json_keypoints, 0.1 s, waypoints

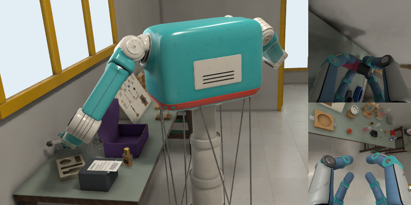R 525 -299 349, 74 15 -66, 32 -94 14, 36, tips 0 -24 123, 25 0 123, 0 25 123, -25 0 123. L 355 533 48, 92 3 -40, 25 72 64, 23, tips 0 17 122, 19 0 123, 0 -20 123, -18 0 122. Base. Camera -1189 592 685, 90 -29 -31, -33 -94 -8
{"right": {"points": [436.8, -317.5, 428.1, 516.5, -273.0, 345.3, 534.2, -325.3, 353.1], "thumb": [0.0, -24.4, 122.9], "index": [24.8, 0.0, 122.6], "middle": [0.0, 24.8, 122.8], "ring": [-25.1, 0.0, 122.8]}, "left": {"points": [244.9, 529.7, 95.3, 360.5, 548.9, 61.8, 349.5, 517.7, 33.9], "thumb": [0.0, 16.5, 122.0], "index": [18.8, 0.0, 122.7], "middle": [0.0, -20.1, 122.7], "ring": [-17.9, 0.0, 122.2]}, "base": [0.0, 0.0, 0.000]}

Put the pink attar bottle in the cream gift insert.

{"right": {"points": [438.2, -317.3, 428.1, 517.6, -273.2, 344.8, 535.1, -325.7, 352.5], "thumb": [0.0, -24.3, 122.9], "index": [24.7, 0.0, 122.7], "middle": [0.0, 25.2, 122.7], "ring": [-25.5, 0.0, 122.6]}, "left": {"points": [247.3, 526.3, 102.2, 360.7, 529.9, 60.8, 351.2, 510.1, 42.8], "thumb": [0.0, 7.6, 117.7], "index": [3.4, 0.0, 115.0], "middle": [0.0, -5.2, 115.0], "ring": [-3.3, 0.0, 114.9]}, "base": [1.4, 0.0, 0.000]}
